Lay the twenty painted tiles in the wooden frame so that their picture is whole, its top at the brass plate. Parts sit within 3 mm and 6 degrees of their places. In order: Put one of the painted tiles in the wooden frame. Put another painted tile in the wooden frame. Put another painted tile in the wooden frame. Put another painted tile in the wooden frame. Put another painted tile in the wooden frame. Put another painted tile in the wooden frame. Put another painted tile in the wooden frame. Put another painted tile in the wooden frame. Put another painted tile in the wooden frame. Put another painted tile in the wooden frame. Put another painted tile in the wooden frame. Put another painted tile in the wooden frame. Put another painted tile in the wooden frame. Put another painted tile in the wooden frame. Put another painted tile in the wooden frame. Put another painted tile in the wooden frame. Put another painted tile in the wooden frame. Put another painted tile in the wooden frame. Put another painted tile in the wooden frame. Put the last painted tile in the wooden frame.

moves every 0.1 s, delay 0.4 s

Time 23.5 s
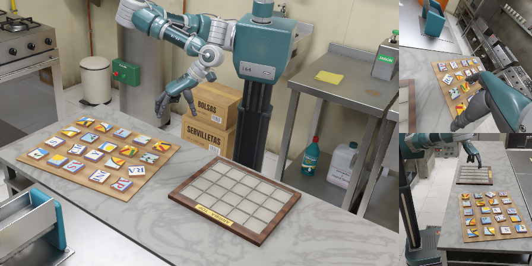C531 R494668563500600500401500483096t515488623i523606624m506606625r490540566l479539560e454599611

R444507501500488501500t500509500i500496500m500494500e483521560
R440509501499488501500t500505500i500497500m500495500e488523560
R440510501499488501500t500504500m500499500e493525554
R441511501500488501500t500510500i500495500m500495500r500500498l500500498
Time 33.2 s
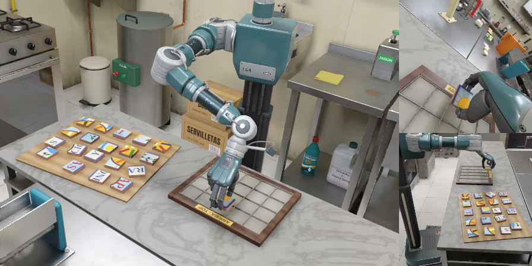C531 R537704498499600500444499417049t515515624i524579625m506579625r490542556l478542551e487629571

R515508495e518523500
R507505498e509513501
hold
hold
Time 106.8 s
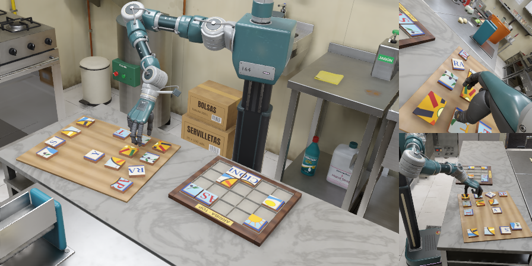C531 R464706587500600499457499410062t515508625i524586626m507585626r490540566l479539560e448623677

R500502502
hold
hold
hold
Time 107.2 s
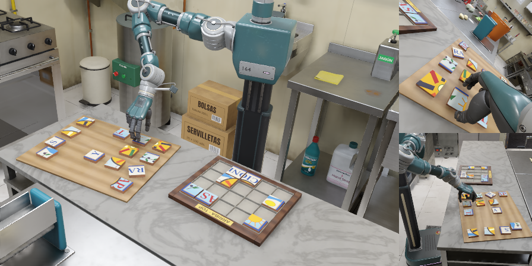C531 R461710598500600500458500409062t515508625i524586626m507585626r490540566l479539560e453617687

hold
R502499499
hold
R501500499
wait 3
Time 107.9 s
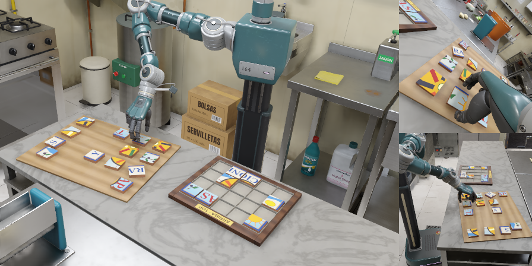C531 R461710598500600500458500409062t515508625i524586626m507585626r490540566l479539560e453617687

R502506499
R502512498
R502513499500500501500
R502509500
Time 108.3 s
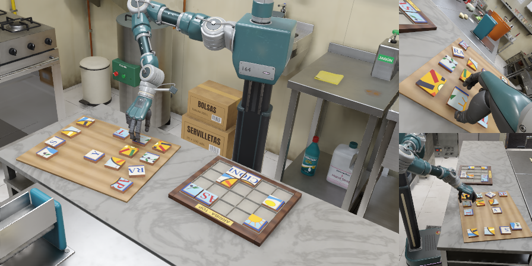C531 R461710598500600500458500409062t515508625i524586626m507585626r490540566l479539560e453617687

hold
R501500500
hold
R501500500
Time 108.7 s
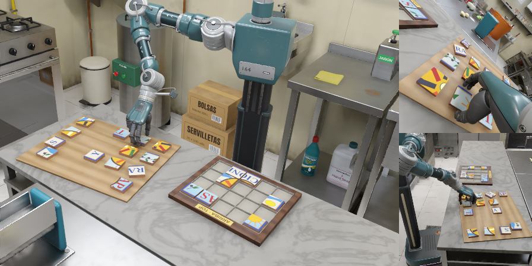C531 R461714597500600500458500409062t515508625i524586626m507585626r490540566l479539560e451619685

Rt500502500i500498500m500497500
R501501500499499500500t500508500i500493500m500491500
Rt500511500i500489500m500495500
Rt500504500i500495500m500494500
Rt500499500i500499500m500498500
Rt501505499i499497499m500496499r500500499l500501499
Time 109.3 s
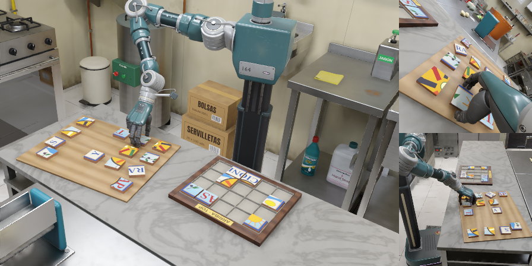C531 R461715597500600500458500409062t515508625i524585626m507584626r490540566l479539560e451620684

Rt501512498i499495499m499495498r500500497l501500497
Rt501516498i499494499m499493498l501500497
Rr500500497l501501497
R501497500t501515498i500492499m500492498r500500497l501501497
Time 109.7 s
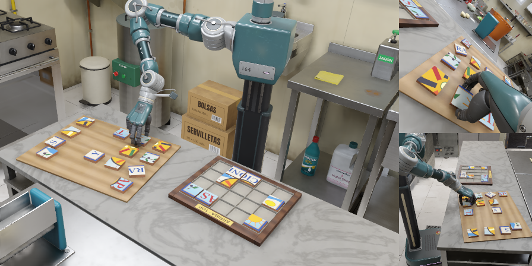C531 R461715597500600499459499409051t514513625i524579626m507579626r490540566l479539560e451620684

R501492500
R502487499r500500497l500500498
R504484492500497500500
R507483483500494500500r500501497l500500498
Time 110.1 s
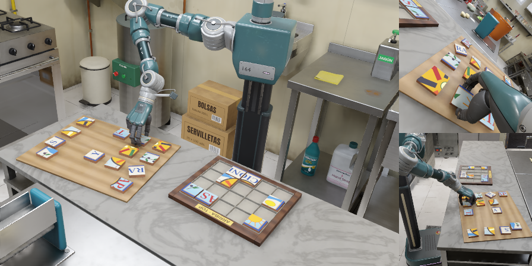C531 R461715597500600499459499409050t515514624i523578625m506578625r490540563l479539556e451620684

R512485470500491500500
R516487458500488500500
R520489447500486500500r500501498l500501499
R523490442500484500500
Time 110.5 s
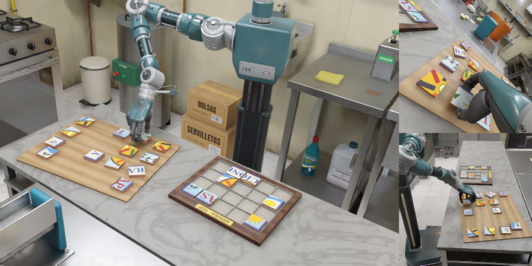C531 R462711596500600499460499408049t515514624i524578625m506578625r490540559l479540554e452618686

R527492441500483500500
R529493441500484501500
R532494443500484501500t500515498r499501499l500501499e496520440
R535495445499484500500
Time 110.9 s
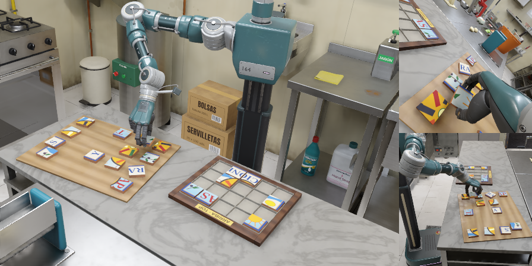C531 R467705579500600499476499403049t515514624i524578625m506578625r490541557l479540552e447625674

R538496448499484500500
R542497451499483500500
R546497455499483500500
R550498459499484501500e518506444
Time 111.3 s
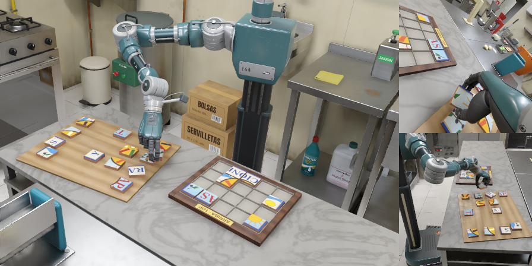C531 R479702553500600500501500400049t515514624i524578625m506578625r490542556l478541551e443637649

R554499463499484501500
R557499467499484500500
R559501472500484500500
R560502476500484500500
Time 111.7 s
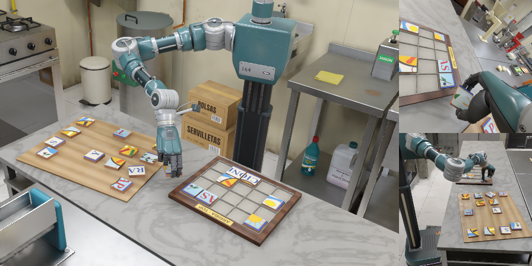C531 R496701531500600500526500403049t514514624i524578625m506578625r490543555l478542551e447643624

R562503479499484500500
R563503482499483500500e538504460
R564504485500483500500e541502462
R562505486500484500500
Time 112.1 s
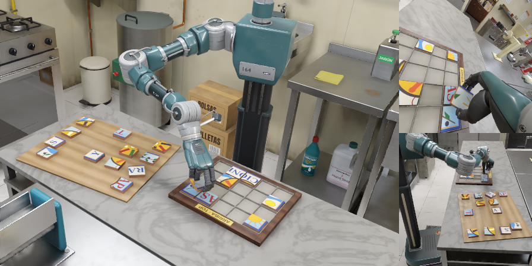C531 R520702516500600500548500412049t514514624i524578625m506578625r490543555l478542550e457645601

R554508489499487500500
R543508492499489500500
R528508496499492500500
R517508498499495500500
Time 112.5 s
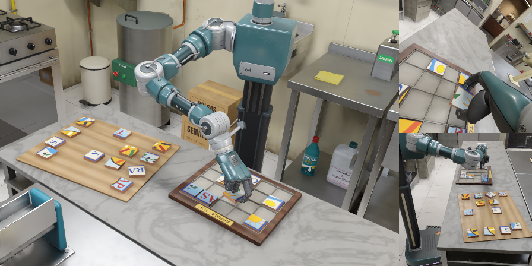C531 R546703507500600500569500427049t514514624i524578625m506578625r490543555l478542550e474647583

R508506500
hold
hold
hold
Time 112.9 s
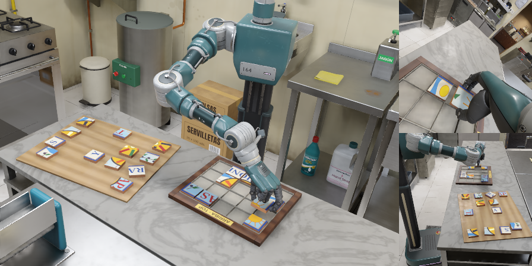C531 R564707503500600500579500439049t514514624i524578625m506578625r490543555l478542550e488651574

hold
hold
hold
hold
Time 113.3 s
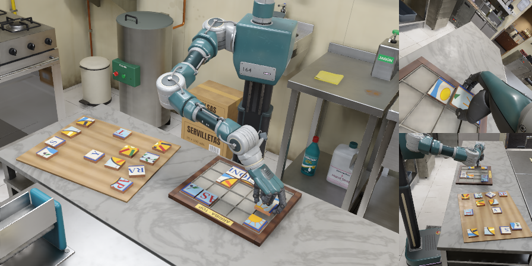C531 R567709502500600499581500441049t514514624i524578625m506578625r490543555l478542550e490652574

R500505501501500500500t502513499i499493499m500493499
R500510500t502511499i499494499m500494499
R501512500501500500500t501510499
R501509501i499496500m500495499
R501505501t500509499m500496499
hold
Rr500500501l500500501
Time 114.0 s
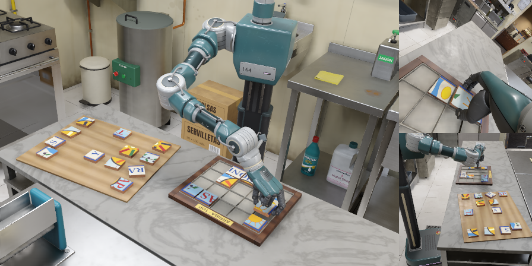C531 R566710502500600500581500441049t515513624i524578625m506578625r490543555l478542550e491653574

hold
Rt500508499l501500501
R501499500499499500500
R501500500
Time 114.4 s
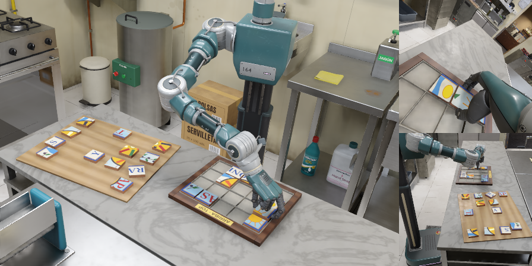C531 R566714502500600501581500441050t515513624i523578625m506578625r490543555l478542550e491654574

R501500500500499500500
hold
hold
hold
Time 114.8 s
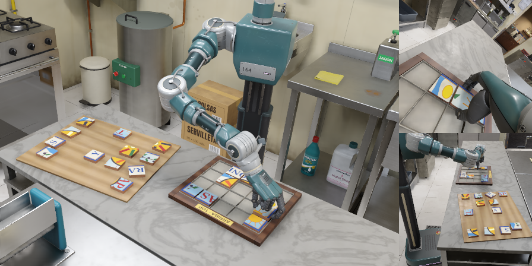C531 R566713502500600500581500442050t515513624i523578625m506578625r490543557l478542552e491654574

R501500501t500504500i500498500m500498500
Rt500500501i500499500m500499500
R501500500t500499500i500501500m500501500
Rt500499500i500502500m500502500
Rt500499500i500503500m500503500
Rt500498500i500504500m500504500
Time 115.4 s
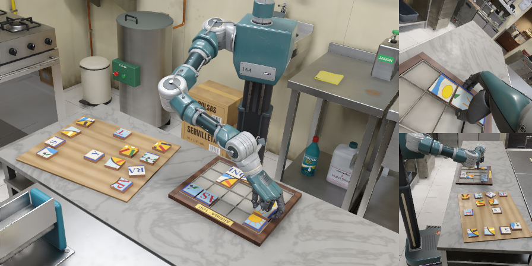C531 R566714502500600500582500442050t515513624i523578626m506578625r490543557l478542552e492654574

Rt500497500i500505500m500506500r500499502l500499501
Rm500506500r501497504l501498505
R501499501m500505500r500498506l500499503
R501493501500500501500r500500504
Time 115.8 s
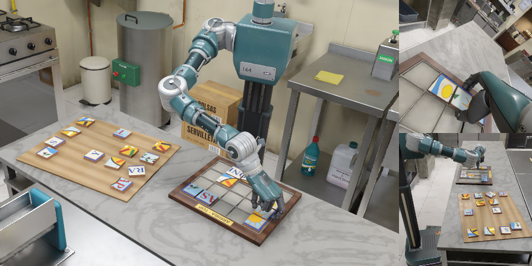C531 R566714501500600500582500442054t515511624i523580626m506580625r490543557l478542552e492654574

R500487501m500501500r500500502l500500502
R494484503m500499500r500500502e491489501
R484485505t501500500r500500502
R471486507500499500500r500500502l500500502
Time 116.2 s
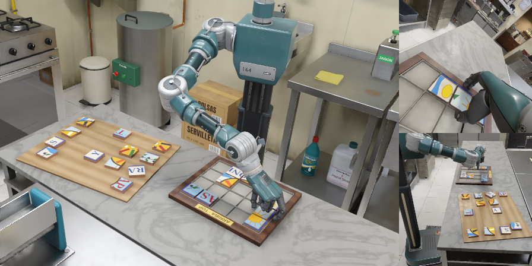C531 R566714501500600500582500442062t514508624i523585626m507586625r490540561l479540555e492654574

R460488510r500500502
R450490513500499500500
R445492514500498500500e463494526
R443495514l501499501
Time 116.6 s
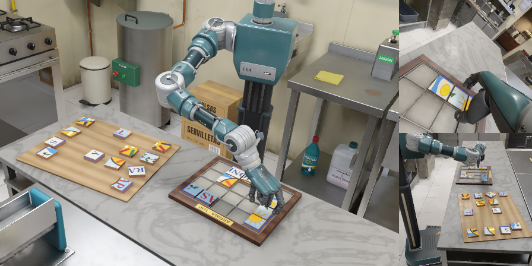C531 R563708502499600500582500442063t515508624i523585626m507586625r490540564l478540557e488650575

R442496513500498500500
R442497514
R443498514501498501500
R443499514e479495526
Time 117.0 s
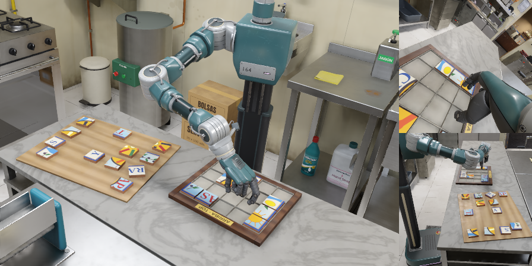C531 R542703507500600499583500444063t515508624i523585626m507586625r490540566l478540558e473649584

R442500513501499500500
R441501513500498500500
R442502514
R442502514500498501500
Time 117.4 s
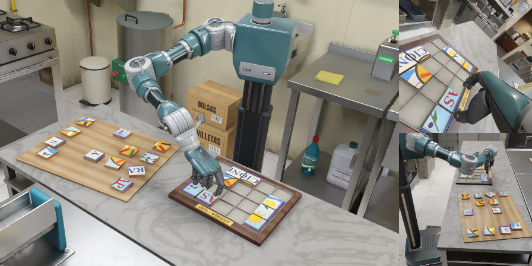C531 R517702513500600499584500446063t515508624i523585626m507586625r490540566l479539559e461648597

R443503514e492498514
R443505513501499500500e494496511
R444507513501499500500
R452508512500498500500
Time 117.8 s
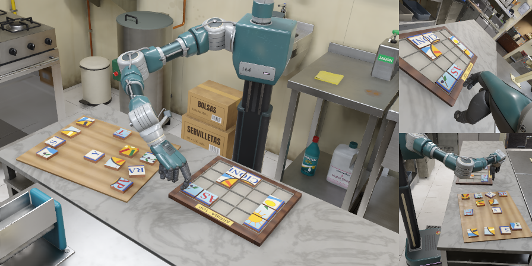C531 R491702519500600499586500448063t515508624i523585626m507586625r490540566l479539559e454647609

R463510510
R476510506
R488509504
R496505502
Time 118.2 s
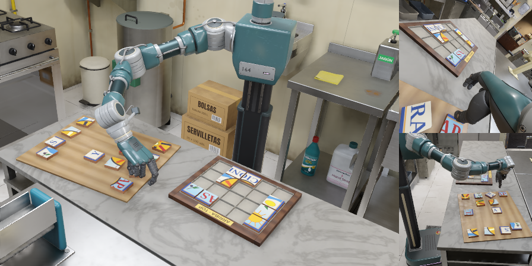C531 R466705525500600500587500450063t515508624i523585626m507586625r490540566l479539559e451646614

hold
hold
hold
hold
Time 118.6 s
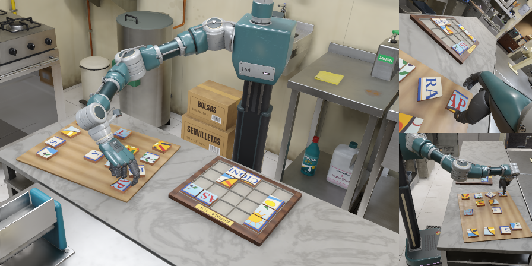C531 R454709528500600499587499451063t515508624i523585626m507586625r490540566l479539559e451648615

hold
R502498500
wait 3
R499502501
R498505501501499500500
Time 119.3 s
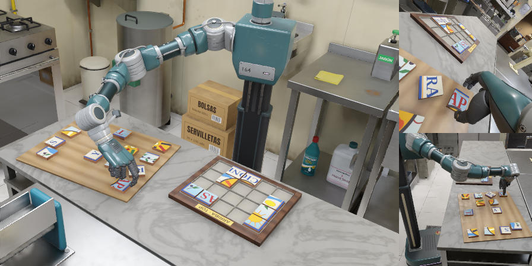C531 R454709528500600499587500451063t515508624i523585626m507586625r490540566l479539559e451648614

R499507501
R500508501
R501508501
R502507501
hold
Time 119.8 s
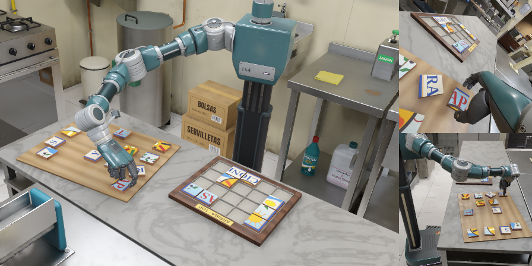C531 R453711528500600500587500452063t515508624i523585626m507586625r490540566l479539559e452649613

hold
R501499501
hold
Rt500503500i500498500m500497500
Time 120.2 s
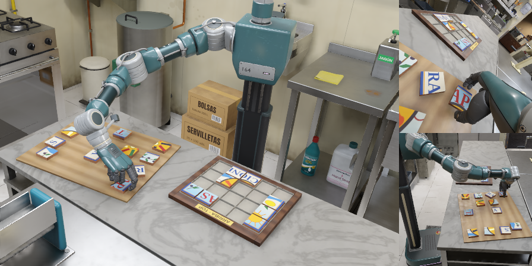C531 R452714528500600500588500452063t515508624i523585626m507586625r490540566l479539559e453650612

R502500501t500508500i500492500m500492500
R502501501499501501500t500501500i500499500m500499500
Rt500506500i500498500m500498500r500500499l500500499
R501499501500500500500t500511499i500495499m500495499r500500497l500500498
Rt501516498i500492499m500492498l501500497
Rr500500497
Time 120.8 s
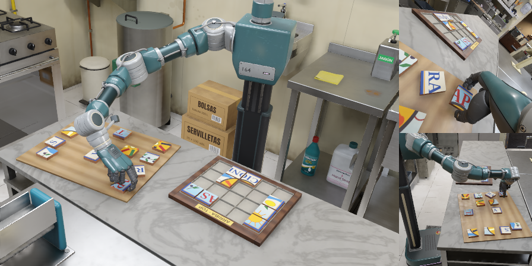C531 R452714528500600500588500452060t515509624i523584626m507584625r490540566l479539559e453650612

Rt501514498i499492499m499492499r500500497l501501498
Rr500500497l500500498
R501497501r500500497l500500498
R501491501m500493499r500500497l500500498
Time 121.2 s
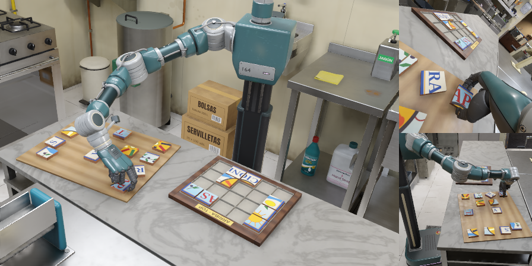C531 R452715528500600500587500451050t515515624i524580625m507580625r490540564l479539557e453651613

R503486501500501500500
R508483499500506500500r500501498l500501498e495491507
R515482497500512500500
R527482494500518500500
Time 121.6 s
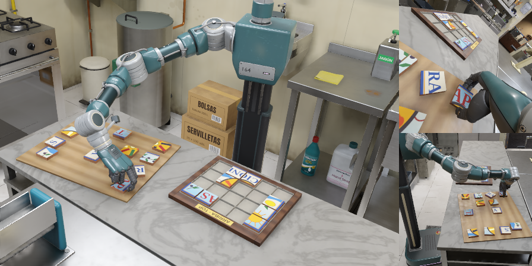C531 R453715528500600500587500451049t515515624i523580625m506580625r490540561l479540555e453650613

R538486492500522500500t500514498r499501499l500501499
R546489490500526501500
R550491488499528500500
R551493488499528500500r500501499e500492494
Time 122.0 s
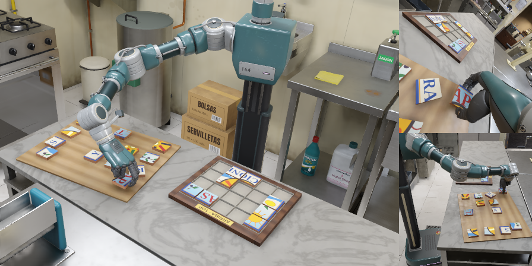C531 R455708527500600500583500444049t515515624i523579625m506580625r490541558l479540552e450647616

R550495489500528499500e504498487
R551497488500528499500e510514483
R554500487499530500500e518528476
R556500486499532500500e524527467
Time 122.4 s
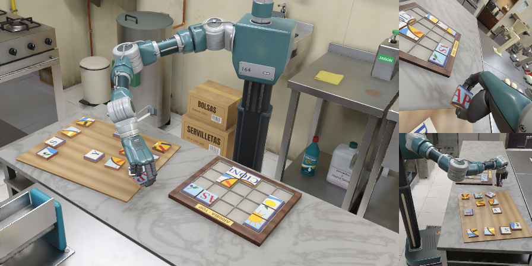C531 R473704523499600500557501418049t515515624i523579625m506580625r490541557l478541551e448644621

R557500486499533500500e531523459
R557503485499533500500e539521454
R557506485499533500500e548521452
R552508487499531500500e551518456
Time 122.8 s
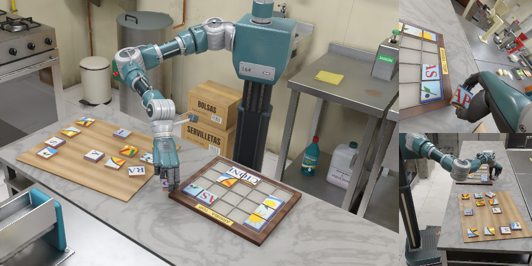C531 R495703517499600501519501402049t515515624i523579625m506580625r490542556l478541551e452649613

R543509490500526500500
R531511494500519500500
R519511497500513501500
R510509499500508501500
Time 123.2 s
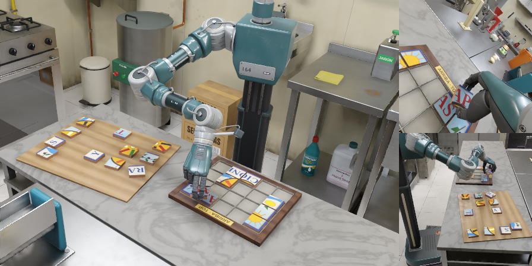C531 R519704510500600500472500404049t515515624i523579625m506580625r490542556l478541551e468658594

hold
hold
hold
hold
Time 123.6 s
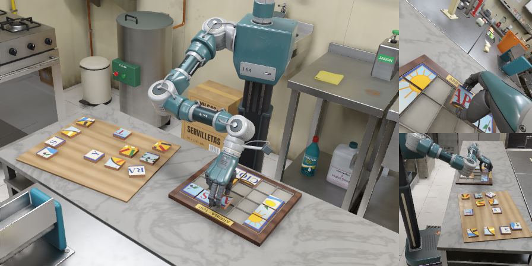C531 R533709507500600500444500417049t515515624i523579625m506580625r490542556l478541551e485664583

R502504501500501500500
R502508502t501512499i500493500r500501499
R502509502t501511499i500494500m500494499
R501507501t501510499i500495500m500495499
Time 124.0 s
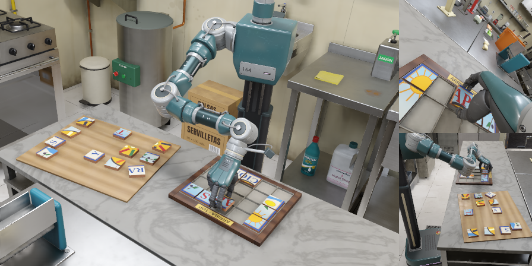C531 R534710506499600500442500419049t515515624i523579625m506580625r490542556l478541551e486665582

Rt500509499m500496499
Ri500496500
Rt500508499
hold
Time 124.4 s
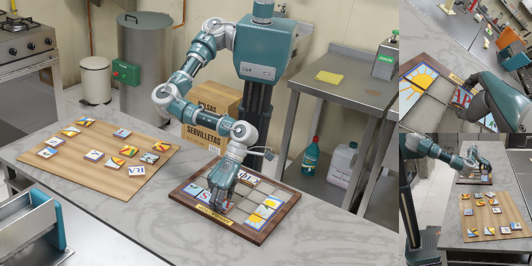C531 R534713507499600500441500419050t515515625i524579625m506579625r490543556l478541551e487666583

R501500501t500506499i500497499m500497499r500500501
R501500501500500499500t500502500i500499500m500499500r499500500
Rt500499500i500501500m500501500r500500499
Ri500502500m500502500r500500499
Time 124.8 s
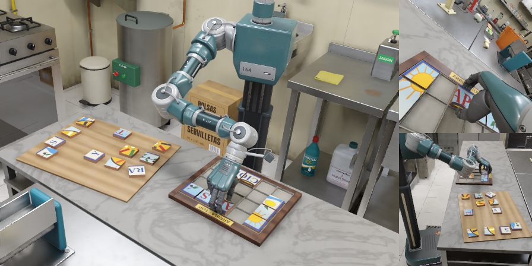C531 R534714507499600500441500419050t515515625i524579626m506580625r490543556l478541551e487666583

R501500501t500499500i500502500m500502500
Rt500498500i500503500m500503500
Rt500495500i500504500m500506500r500500502l500499501
Rm500506500r500499504l501498503
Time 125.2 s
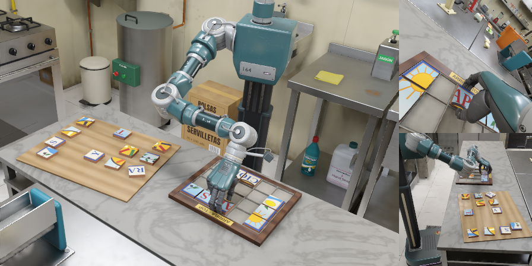C531 R534714507500600500441500419052t515513624i524580626m506580625r490543556l478541551e487667583

Rm500506500l501498505
Rt500499500r500498506
Rr500500504
R501500501m500501501r500500503l500500502
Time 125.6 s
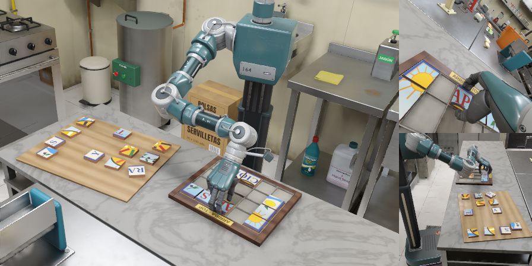C531 R534714507500600500441500419057t515511624i524583626m506583625r490543556l478541551e487667583

Rr500500502
Rr500500502l500500502
Rm499500501r500500502
Rm499499500l500500502
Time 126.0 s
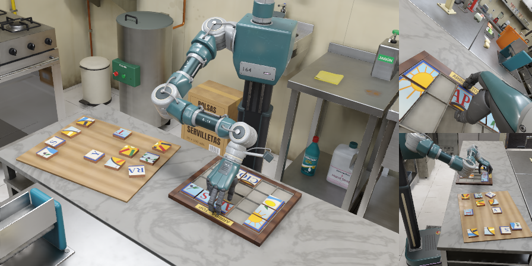C531 R534714507500600500441500419064t515508624i524585625m507588625r490541562l479539556e487667583

Rr500499501
R501498501m500499500
R501491501m500499500
R497486503500502500500m500498500
R488484507500505500500
R476486513500508500500e482493508
R465488519500510500500
